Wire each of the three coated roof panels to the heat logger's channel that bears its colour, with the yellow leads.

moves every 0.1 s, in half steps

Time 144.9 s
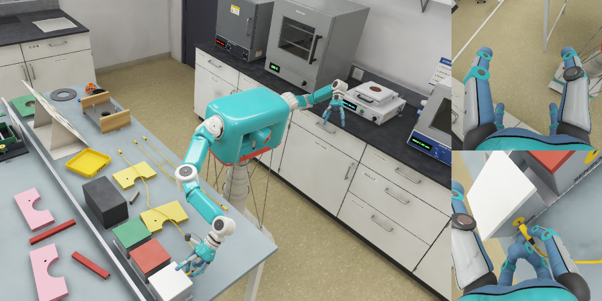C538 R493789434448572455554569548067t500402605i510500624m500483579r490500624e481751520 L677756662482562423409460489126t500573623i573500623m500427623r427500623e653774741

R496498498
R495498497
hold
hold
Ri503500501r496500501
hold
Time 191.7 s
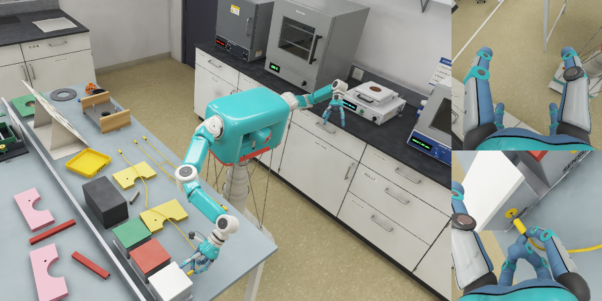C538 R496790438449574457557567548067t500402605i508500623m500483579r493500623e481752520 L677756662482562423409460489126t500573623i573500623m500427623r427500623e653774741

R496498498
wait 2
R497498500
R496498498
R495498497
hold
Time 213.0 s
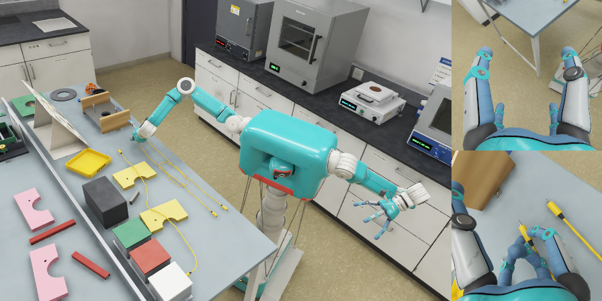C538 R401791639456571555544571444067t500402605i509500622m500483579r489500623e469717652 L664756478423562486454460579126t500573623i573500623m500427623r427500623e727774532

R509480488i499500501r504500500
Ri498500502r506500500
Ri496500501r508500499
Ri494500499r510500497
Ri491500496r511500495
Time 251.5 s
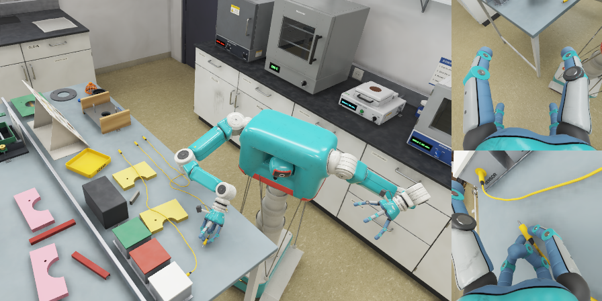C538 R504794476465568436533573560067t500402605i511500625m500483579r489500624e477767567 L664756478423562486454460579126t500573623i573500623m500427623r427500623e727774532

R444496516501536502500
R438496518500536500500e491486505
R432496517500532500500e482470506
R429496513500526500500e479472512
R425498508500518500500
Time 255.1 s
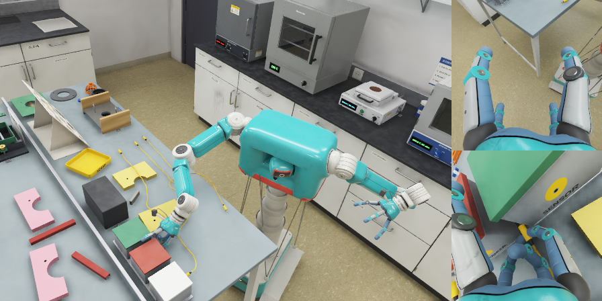C538 R455797468445568452551573545067t500402605i509500623m500483579r489500625e474760567 L664756478423562486454460579126t500573623i573500623m500427623r427500623e727774531

Ri508500500r497500500
R499498498i508500500r496500500
Ri508500500
Ri502500500r495500502
Rr494500503
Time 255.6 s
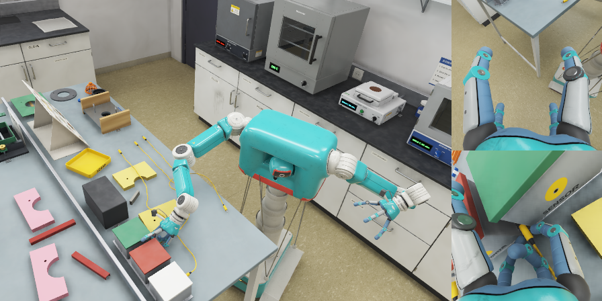C538 R454798468445568452551573546067t500402605i517500623m500483579r488500624e474760567 L664756478423562486454460579126t500573623i573500623m500427623r427500623e727774531

Ri497500501r494500504
Ri496500501r496500503
Ri497500500r496500503
Rr495500503
Rr494500503
Rr492500503
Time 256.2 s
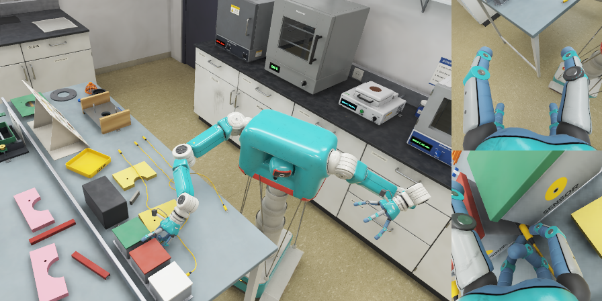C538 R455797468445568452551573546067t500402605i514500623m500483579r489500625e474760567 L664756478423562486454460579126t500573623i573500623m500427623r427500623e727774531

Ri501500500r491500502
Rr490500502
R502498503r490500501
R508496507r489500501
R510498513503498495500r495500500
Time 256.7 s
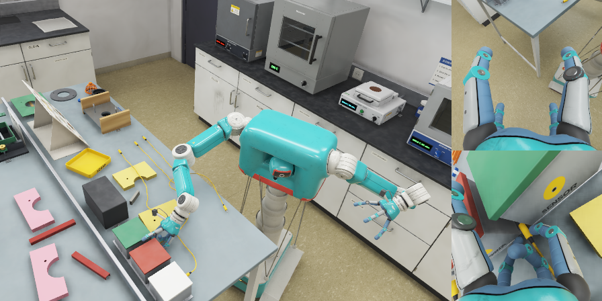C538 R455797469445568452551573545067t500402605i515500623m500483579r481500626e474760567 L664756478423562486454460579126t500573623i573500623m500427623r427500623e727774531

R511500514505496491500r503500499
R507500509505498493500r506500498
R504498505
hold
hold
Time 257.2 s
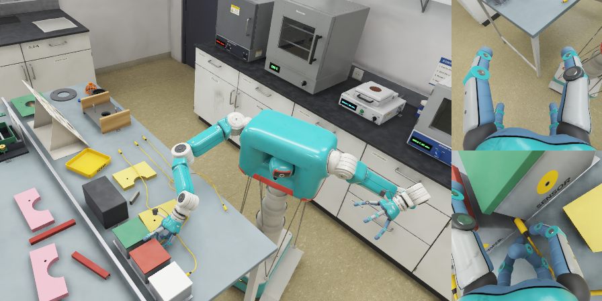C538 R457798471449572453553570549067t500402605i515500623m500483579r484500624e473760568 L664756478423562486454460579126t500573623i573500623m500427623r427500623e727774531

hold
Ri491500499r510500499
hold
Ri491500499
Ri495500499
Ri493500498r507500497
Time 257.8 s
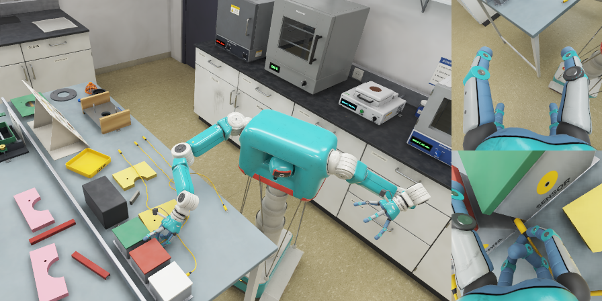C538 R457798471449572453553570548067t500402605i509500623m500483579r491500624e473760568 L664756478423562486454460579126t500573623i573500623m500427623r427500623e727774531

Ri490500496r510500495
Ri488500495r512500493
Ri486500493r514500492
Ri485500491r515500491
Rr516500490
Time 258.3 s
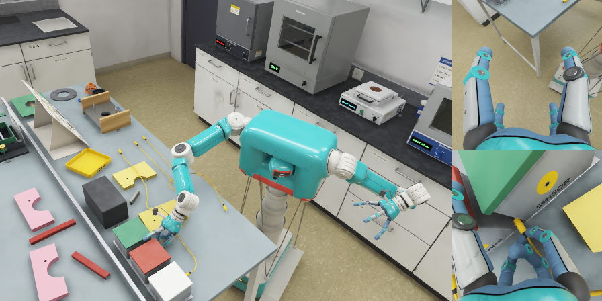C538 R457798471449572453553570548067t500402605i507500624m500483579r492500624e473760568 L664756478423562486454460579126t500573623i573500623m500427623r427500623e727774531

hold
hold
R502494503
R505492506
R511490511
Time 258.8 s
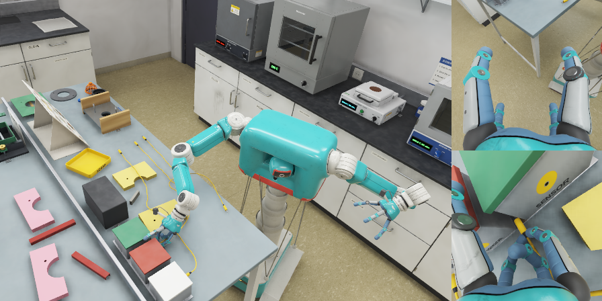C538 R457797471449572453553570549067t500402605i507500624m500483579r492500624e472760569 L664756478423562486454460579126t500573623i573500623m500427623r427500623e727774531

R519490518
R524486524
R530482525
R531480511
R535480493502500499500
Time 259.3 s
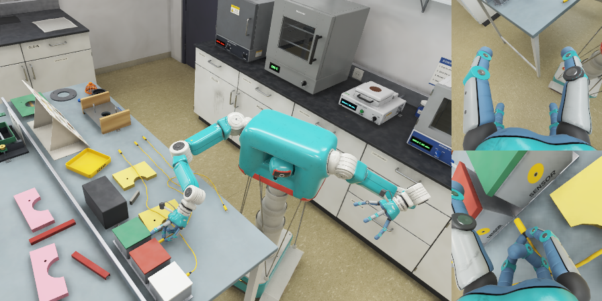C538 R464794476449572453553570548067t500402605i507500624m500483579r492500624e470759571 L664756478423562486454460579126t500573623i573500623m500427623r427500623e727774531

R540480474503502498500
R540478464503504498500
R536482459503504498500
R530484461500504497500
R521490468
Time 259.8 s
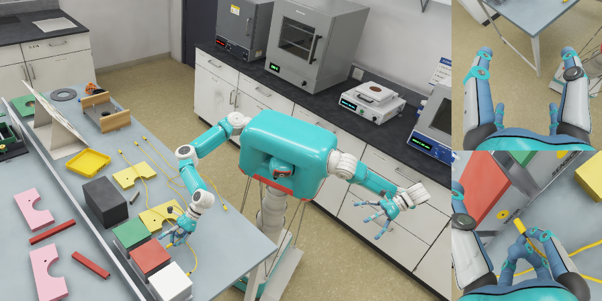C538 R473790467449574456556567548067t500402605i507500624m500483579r492500624e479756560 L664756478423562486454460579126t500573623i573500623m500427623r427500623e727774531

R514492476502502499500
R507494487
R503498498500500500500
R500498503
hold
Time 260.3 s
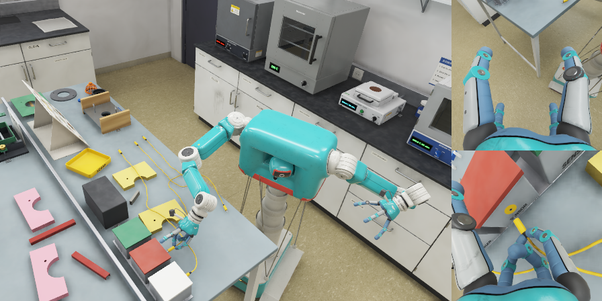C538 R475789464449574457557567548067t500402605i507500624m500483579r492500624e482756557 L664756478423562486454460579126t500573623i573500623m500427623r427500623e727774531

R500496500
hold
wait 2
R497496500
R492496499
R490496497
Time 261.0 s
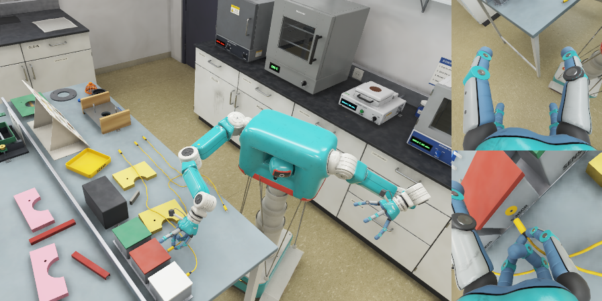C538 R474789463449574457557567548067t500402605i507500624m500483579r492500624e482755557 L664756478423562486454460579126t500573623i573500623m500427623r427500623e727774531

R492496496
hold
hold
hold
R499496498
R496496498
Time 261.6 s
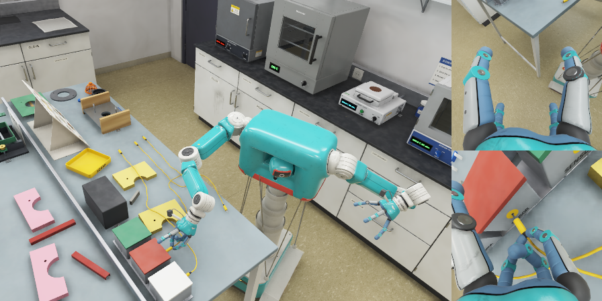C538 R473789463449574457557567548067t500402605i507500624m500483579r492500624e482755556 L664756478423562486454460579126t500573623i573500623m500427623r427500623e727774531

R496496498
R497498500
R499498498
hold
hold
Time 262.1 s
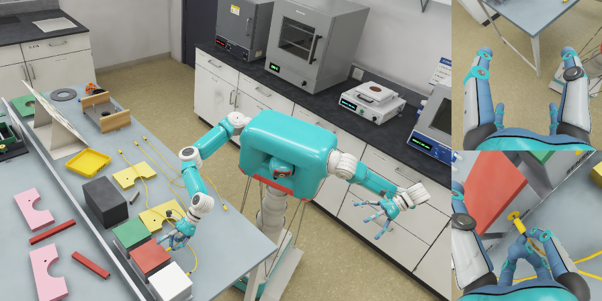C538 R472789462449574457557567548067t500402605i507500624m500483579r492500624e482755556 L664756478423562486454460579126t500573623i573500623m500427623r427500623e727774531

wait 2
R497498500
R496498498
R495498497
R493496495
R492498493
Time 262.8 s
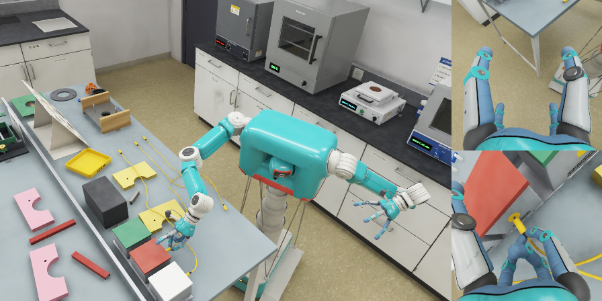C538 R472789462449574457557567548067t500402605i507500624m500483579r492500624e483755556 L664756478423562486454460579126t500573623i573500623m500427623r427500623e727774531

R493498495
hold
Ri497500497r505500498
Ri496500496r507500496
Ri495500496r509500495
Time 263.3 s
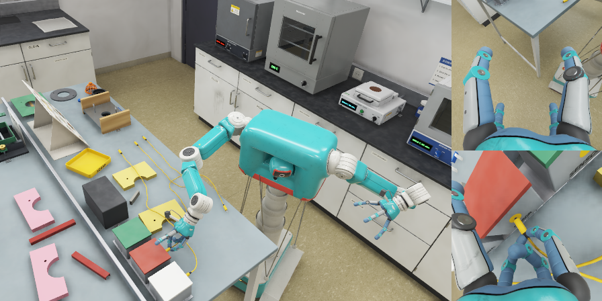C538 R471789461449574457557567548067t500402605i508500623m500483579r492500623e483754555 L664756478422562486454460579126t500573623i573500623m500427623r427500623e727774531

Ri491500494r511500493
Ri488500494r512500493
Ri486500494r513500492
hold
hold
R493498498
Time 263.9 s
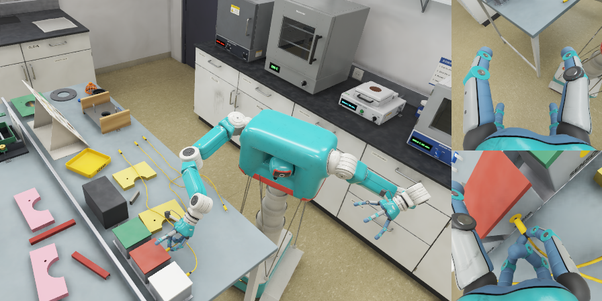C538 R471789461449574457557567548067t500402605i508500623m500483579r493500623e483754555 L664756478422562486454460579126t500573623i573500623m500427623r427500623e727774531

R490498497
R489498496i495500497r503500499
R488498494i493500496r505500498
R487498493i491500495r507500498
R485500494i488500493r510500496
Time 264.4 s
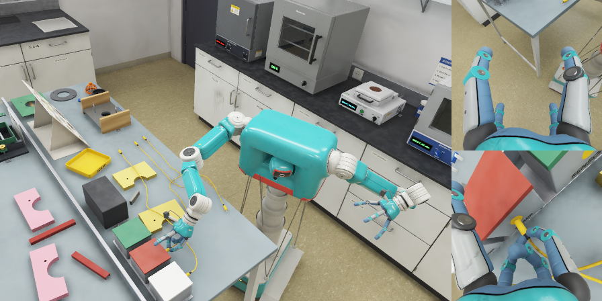C538 R470789460449575457557567548067t500402605i508500623m500483579r492500623e484754555 L664756478422562486454460579126t500573623i573500623m500427623r427500623e727774531

R486500495i486500492r513500495
R486498495i484500491r514500493
R483498495
hold
R482500496i497500499
Ri494500498
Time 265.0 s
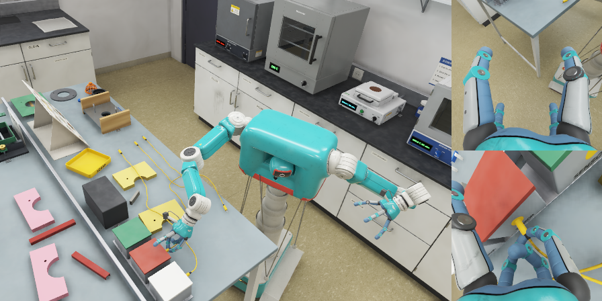C538 R470789460450575456557566549067t500402605i508500623m500483579r493500624e484754554 L664756478422562486454460579126t500573623i573500623m500427623r427500623e727774531

Ri492500496
R482500496i488500494
Ri486500492
Ri485500492r511500495
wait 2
R489498499
R494498502
R497498502
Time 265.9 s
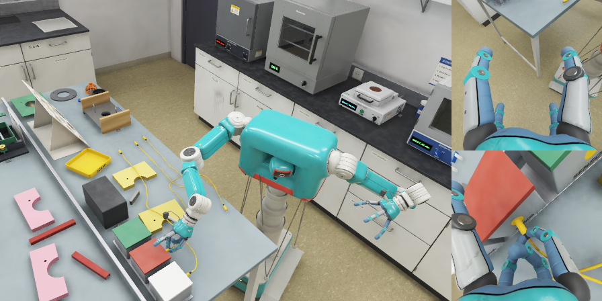C538 R470789460450575456557567549067t500402605i508500623m500483579r492500624e484754555 L664756478422562486454460579126t500573623i573500623m500427623r427500623e727774531

R501498504
R504498505i487500493
R504498505i490500495
Ri492500496
Ri493500496r512500494
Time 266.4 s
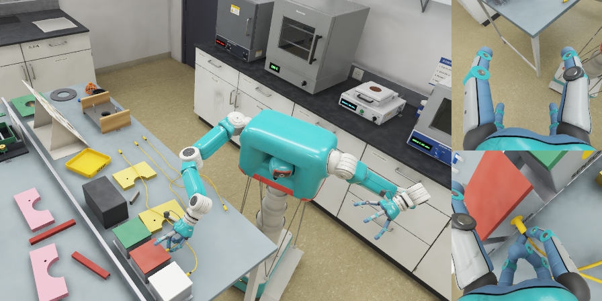C538 R470789460449574456557567548067t500402605i507500624m500483579r492500625e483754555 L664756478423562486454460579126t500573623i573500623m500427623r427500623e727774531

Ri494500497
hold
hold
R502498503i508500500r492500500
hold
Ri508500500r492500500
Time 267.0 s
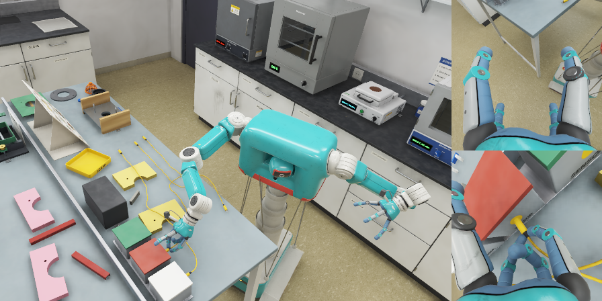C538 R470789460449574457557567548067t500402605i512500624m500483579r489500624e483754555 L664756478423562486454460579126t500573623i573500623m500427623r427500623e727774531

Rr494500500
Ri501500500r498500500
Rr500500499
Rr501500499
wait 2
R511478507
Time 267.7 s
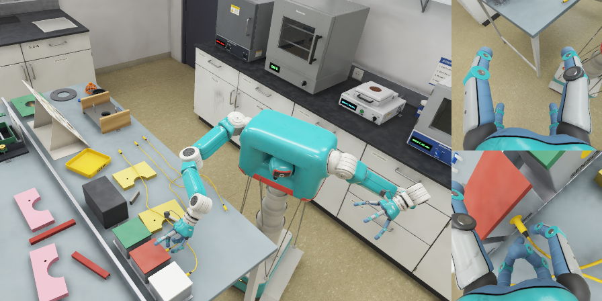C538 R471789461449574457557567548067t500402605i515500624m500483579r485500623e483754555 L664756478423562486454460579126t500573623i573500623m500427623r427500623e727774531

R522460516
R538450529500498500500
R548450536500492500500
R551456536498482501500
R546466533497472502500
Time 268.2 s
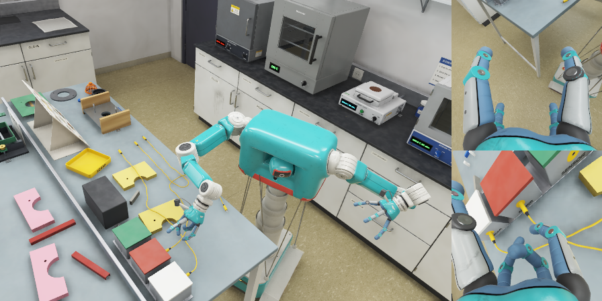C538 R481778467452574453553567551067t500402605i515500624m500483579r485500623e478751559 L664756478423562486454460579126t500573623i573500623m500427623r427500623e727774531

R542476531498468501500
R538478529498466501500
R538480526498466501500
R537482524498466501500
R538482526496468501500
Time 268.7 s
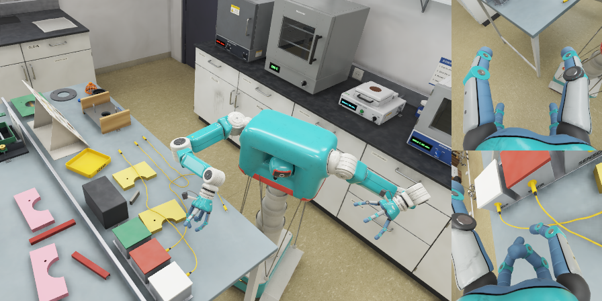C538 R493773475469572438532569565067t500402605i515500624m500483579r485500623e471751567 L664756478423562486454460579126t500573623i573500623m500427623r427500623e727774531

R538482529496468501500
R539482528497470500500
R538484526498474501500
R524490517500486500500
R509494505
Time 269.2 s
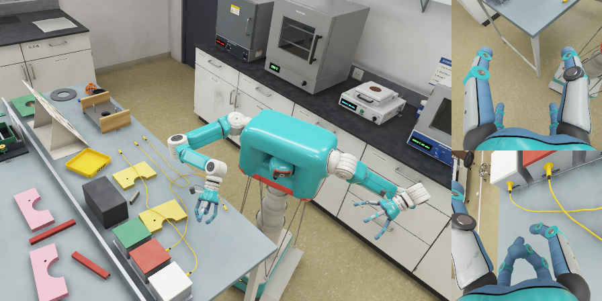C538 R501770480482571431517571568067t500402605i515500624m500483579r485500623e467750573 L664756478423562486454460579126t500573623i573500623m500427623r427500623e727774531

hold
hold
B499499499
B495499489
B487500472
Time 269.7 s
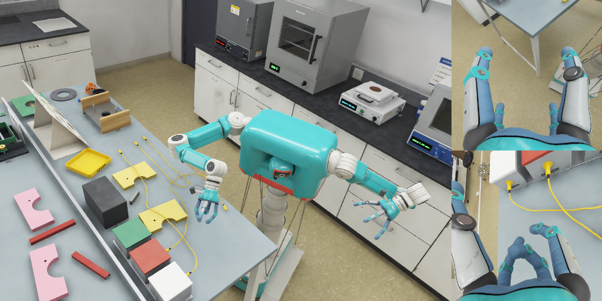C538 R501770482482571432518570569067t500402605i515500624m500483579r485500623e468750574 L663756478422562487455459579126t500573623i573500623m500427623r427500623e727774532

R502496506 B479500452
R502494509 L501496504 B474500438
B473499432
B477498433
R497500500 B484497446
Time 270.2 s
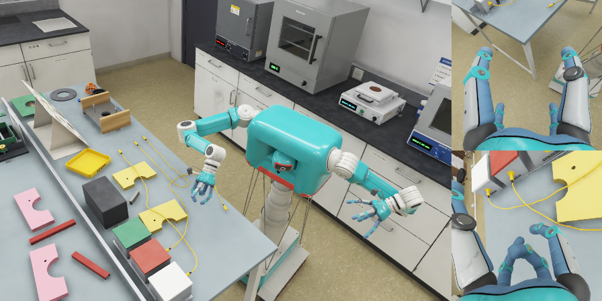C538 R495769506472571435528571565067t500402605i515500624m500483579r485500623e475750603 L655756480421562498466460585126t500573623i573500623m500427623r427500623e725774523

hold
R500500497 L502500499
hold
R504496499
hold
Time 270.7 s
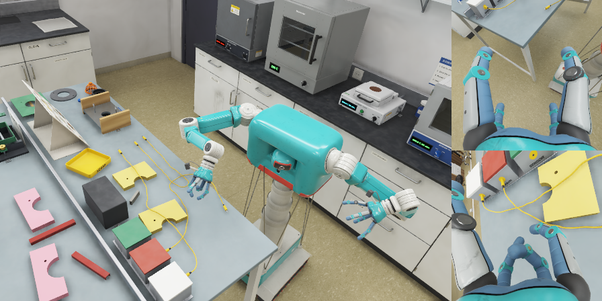C538 R491770514469571437531571563067t500402605i515500624m500483579r485500623e477750611 L649756478421562503471460587126t500573623i573500623m500427623r427500623e722774517

hold
R499498498500498500500 L500498500
hold
hold
R501498502
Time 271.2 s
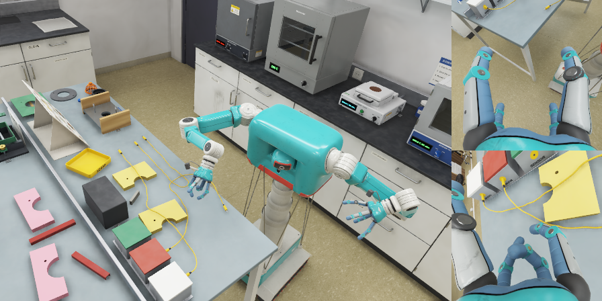C538 R491769513469571436531571564067t500402605i515500624m500483579r485500623e477750611 L649756478421562503471460587126t500573623i573500623m500427623r427500623e722774517

R507500505500496500500 B500500500
R527506522500486500500
R544510537498476501500
R548514541498470501500
R546516540497468500500
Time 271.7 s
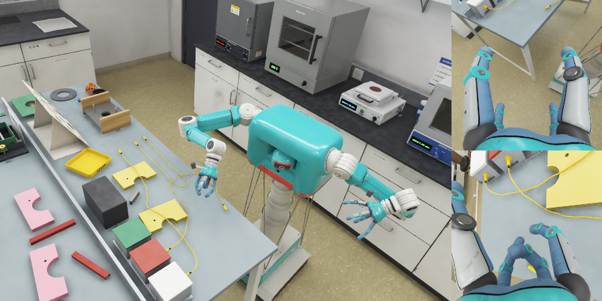C538 R499772519479570432520571567067t500402605i515500624m500483579r485500623e475752617 L649756478421562503471460587126t500573623i573500623m500427623r427500623e722774517

R544516537497466500500
R542516534497466500500
R540520532500466500500
R540524532500466500500
R539526533499466498500
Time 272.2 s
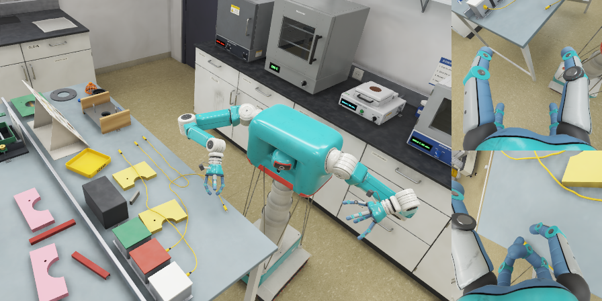C538 R512779529503569428497572569067t500402605i515500624m500483579r485500623e474756628 L649756478421562503471460587126t500573623i573500623m500427623r427500623e722774517

R539530533497466500500
R537538532497468500500
R534542527499472498500e501512530
R524538521499480498500
R517532515500490500500
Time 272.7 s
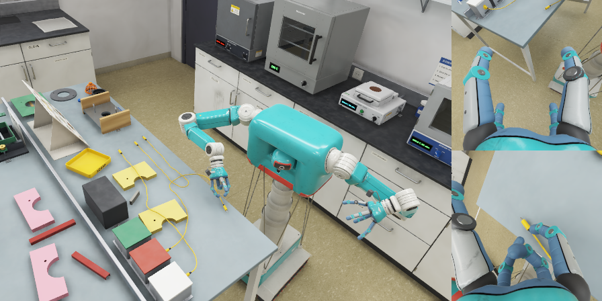C538 R520789536521568430481573565067t500402605i515500624m500483579r485500623e474760637 L649756478421562503471460587126t500573623i573500623m500427623r427500623e722774517

hold
R504504502
R500498500
hold
hold
